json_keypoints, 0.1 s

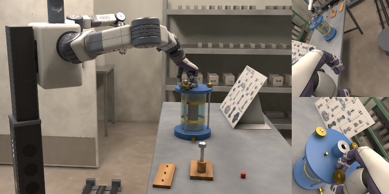R 545 -284 250, -1 -1 -100, 99 11 -1, 33, tips 15 23 124, 24 71 125, 6 71 125, -10 41 65, -21 39 57. L 564 457 332, 0 0 -100, 11 99 0, 39, tips 15 -20 125, 23 -73 125, 7 -74 125, -10 -40 66, -21 -39 59. Base. Camera -369 -1624 577, 46 86 -23, 88 -47 0
{"right": {"points": [545.5, -283.5, 370.0, 518.2, -287.3, 250.2, 571.4, -281.5, 249.8], "thumb": [15.3, 22.6, 124.1], "index": [23.9, 71.2, 125.1], "middle": [6.1, 70.9, 125.3], "ring": [-9.8, 40.7, 64.9], "little": [-21.4, 39.4, 57.2]}, "left": {"points": [564.4, 456.5, 452.2, 567.4, 485.9, 332.2, 561.3, 427.4, 332.1], "thumb": [15.3, -19.7, 124.5], "index": [23.4, -73.5, 125.3], "middle": [6.6, -73.6, 124.8], "ring": [-9.6, -40.0, 66.0], "little": [-21.3, -39.1, 59.3]}, "base": [0.0, 0.0, 0.000]}

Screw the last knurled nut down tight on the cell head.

{"right": {"points": [546.0, -286.4, 369.9, 522.5, -298.4, 249.8, 570.0, -273.9, 250.0], "thumb": [15.4, 22.5, 124.1], "index": [23.9, 70.7, 125.0], "middle": [6.0, 70.6, 125.2], "ring": [-9.8, 40.7, 66.4], "little": [-21.8, 39.4, 58.6]}, "left": {"points": [564.9, 456.6, 452.0, 567.9, 486.1, 332.0, 561.7, 427.7, 331.9], "thumb": [15.1, -19.8, 124.5], "ring": [-9.7, -40.0, 65.8], "little": [-21.0, -38.8, 58.4]}}
